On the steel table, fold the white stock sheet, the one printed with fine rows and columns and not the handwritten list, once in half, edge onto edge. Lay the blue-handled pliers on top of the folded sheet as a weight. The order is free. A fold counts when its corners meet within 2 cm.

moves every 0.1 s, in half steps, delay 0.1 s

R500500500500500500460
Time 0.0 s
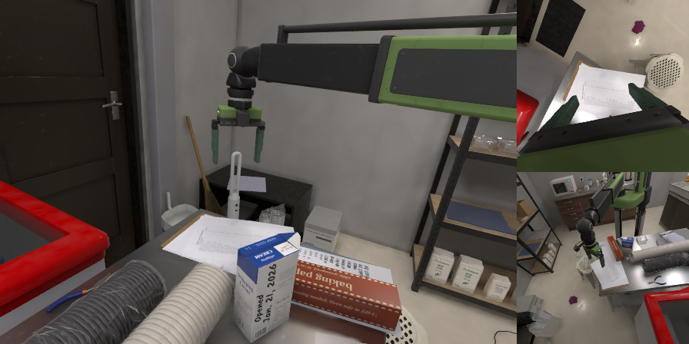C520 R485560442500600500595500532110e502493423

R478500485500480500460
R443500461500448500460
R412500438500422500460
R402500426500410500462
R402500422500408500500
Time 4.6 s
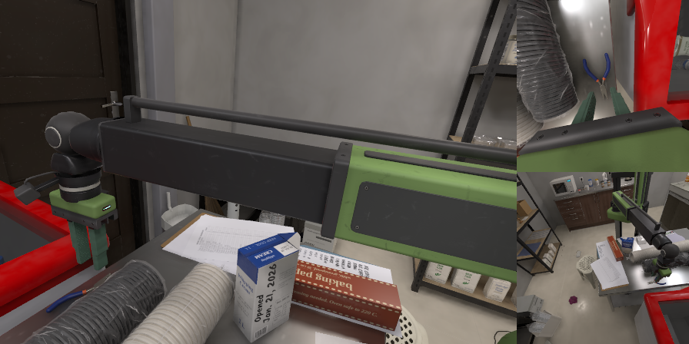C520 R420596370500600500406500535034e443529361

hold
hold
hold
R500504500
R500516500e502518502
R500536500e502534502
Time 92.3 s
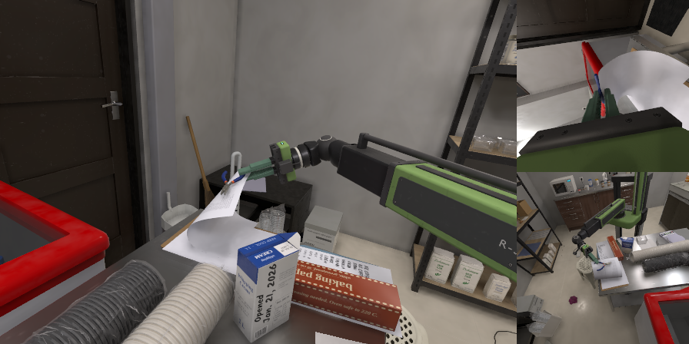C520 R488570439407534484533594508011e560547427

R500554500e498546500
R500562500e498552500
R500564500500500502500e498554500
R500560500e500554500
R500556500e500554500
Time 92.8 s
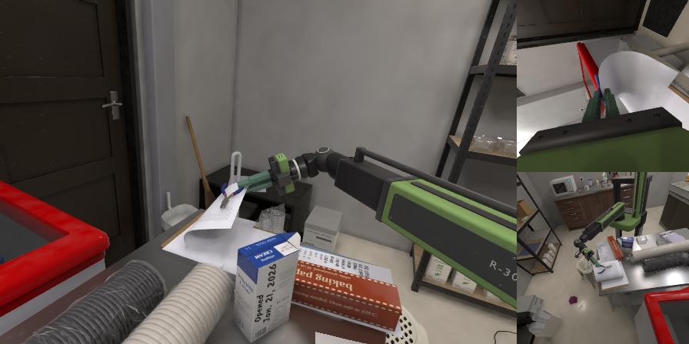C520 R488581439408535484534594509011e560557427

R500556500e500554502
R500556500e500554502
R500554500e500554502
R500544500e502552502
R500528500e502536502
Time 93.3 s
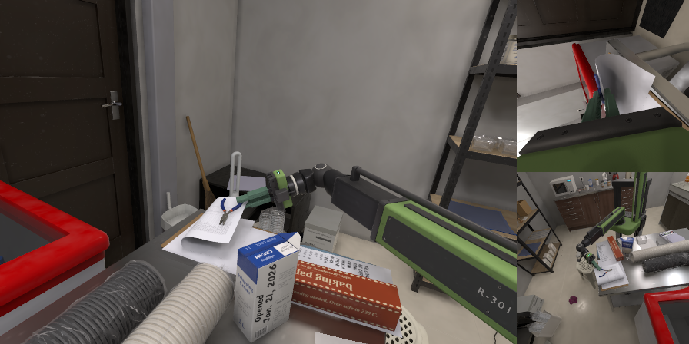C520 R488593439408535484534594509011e560570427

hold
hold
hold
hold
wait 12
R510500500500498500500
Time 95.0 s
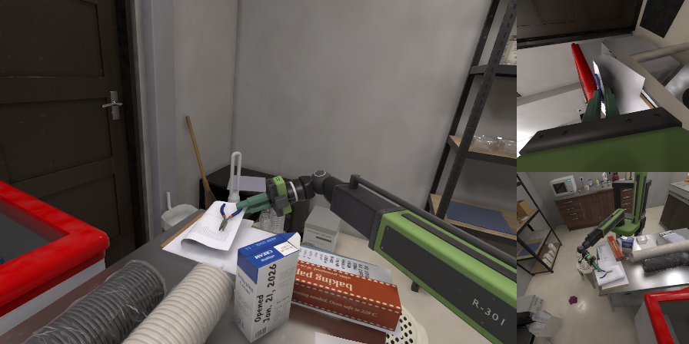C520 R488597439407534484533594508011e560574427

R518500500500496500500
R522500499
R516500498500496500500
R510500498
hold
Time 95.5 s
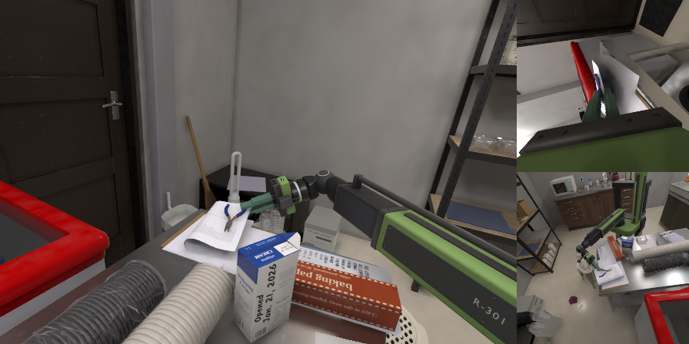C520 R491597439408534482533594509011e563574428

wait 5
R500500500
R500512500e500514500
R500528500e500530500
R500540500e500542500
R500538500e500540500
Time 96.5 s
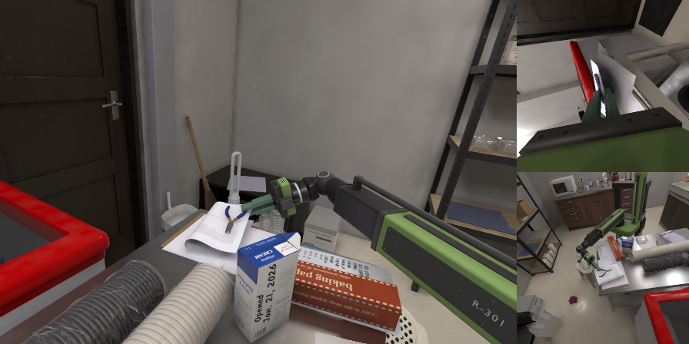C520 R492599439408534481533594509011e563576428

R500524500e500526500
hold
hold
hold
hold
hold
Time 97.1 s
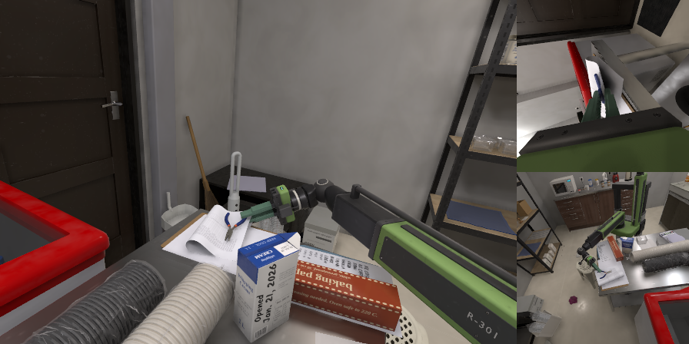C520 R492604439408534481533594509011e563581428

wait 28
R500500500498500500510
R500498500498500500508
R508498502
R520500506
R534500509
R546500511
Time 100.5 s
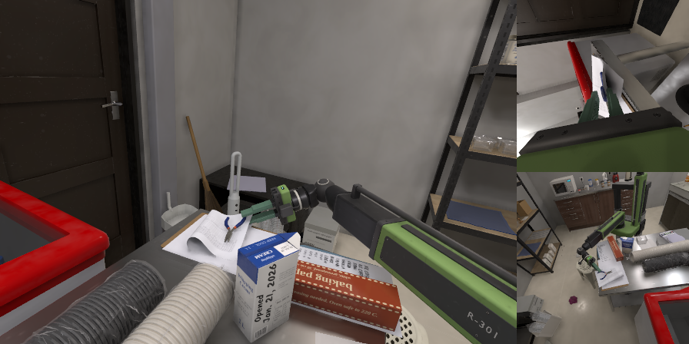C520 R493604439408534481533594509019e564581429

R556500513
R562500514
R566500516
R562500514
R544500511
